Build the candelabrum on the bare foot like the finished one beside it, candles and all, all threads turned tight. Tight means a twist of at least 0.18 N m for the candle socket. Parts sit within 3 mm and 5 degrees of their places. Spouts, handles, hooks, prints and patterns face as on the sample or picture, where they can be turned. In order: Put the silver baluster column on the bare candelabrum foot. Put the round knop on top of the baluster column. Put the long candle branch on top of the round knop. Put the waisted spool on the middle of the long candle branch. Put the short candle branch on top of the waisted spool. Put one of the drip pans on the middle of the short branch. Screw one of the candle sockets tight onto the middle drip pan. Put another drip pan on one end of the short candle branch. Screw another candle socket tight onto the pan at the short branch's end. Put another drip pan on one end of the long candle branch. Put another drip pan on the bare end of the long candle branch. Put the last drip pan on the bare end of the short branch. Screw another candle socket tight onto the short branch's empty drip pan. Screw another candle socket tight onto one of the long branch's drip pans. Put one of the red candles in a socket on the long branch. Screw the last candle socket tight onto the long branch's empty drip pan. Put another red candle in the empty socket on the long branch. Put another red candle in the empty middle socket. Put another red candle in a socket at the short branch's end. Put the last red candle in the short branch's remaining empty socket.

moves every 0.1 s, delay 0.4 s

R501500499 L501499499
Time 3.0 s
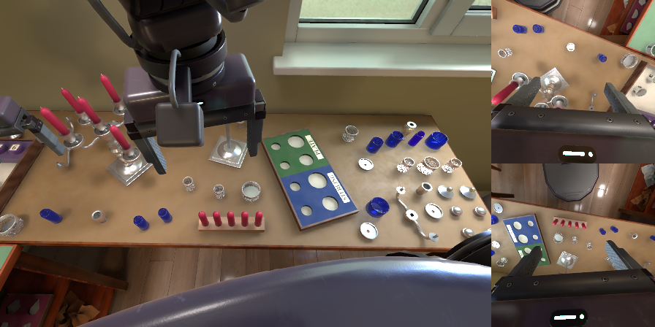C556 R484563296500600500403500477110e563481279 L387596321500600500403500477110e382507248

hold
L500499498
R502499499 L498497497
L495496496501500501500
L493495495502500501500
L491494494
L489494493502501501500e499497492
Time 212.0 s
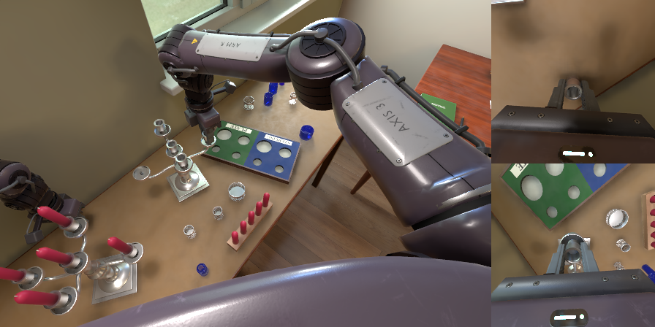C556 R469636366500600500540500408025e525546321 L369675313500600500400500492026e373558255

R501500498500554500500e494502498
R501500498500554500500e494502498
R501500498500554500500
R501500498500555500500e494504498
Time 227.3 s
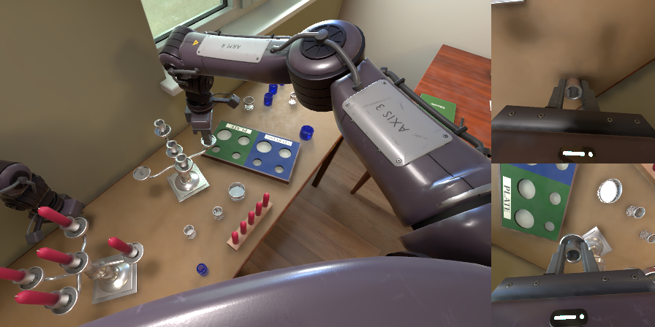C556 R469637366500600500482500402026e525546321 L369676313500600500400500492026e373558255

R501500498500550500500
R502500497500548500500
R502500496500531500500
hold
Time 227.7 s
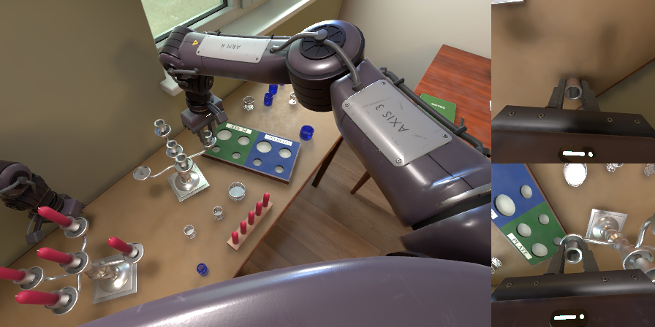C556 R469637366500600500419500442026e524547321 L369676313500600500400500492026e373559255

hold
hold
R501500497500501500513
hold
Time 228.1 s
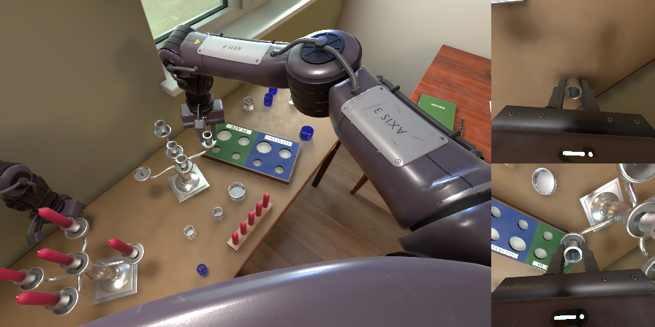C556 R469637366500600500401500483026e525549321 L369676313500600500400500492026e373558255

hold
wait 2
R502499498500500500500
R503491499e496493499 L502492499
R503479499e498483499 L502480499
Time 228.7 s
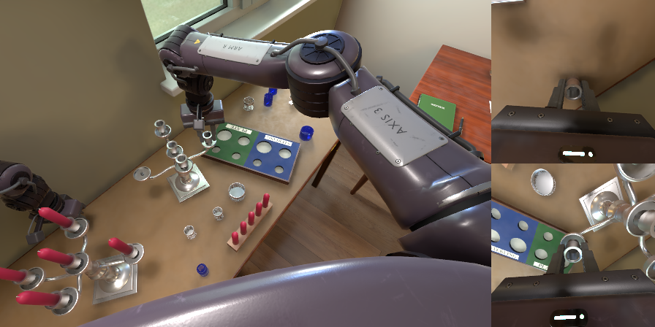C556 R468637366500600500401500484035e525549321 L369676313500600500400500492026e373559255

R509474491500492500496e509480502 L503466500500498500500
R518476479500478500500e528473506 L506454502500495500500
R529487468500466500500e541471506 L511446504500493500500
R536499460499458500500e543478504 L515442505500491500500
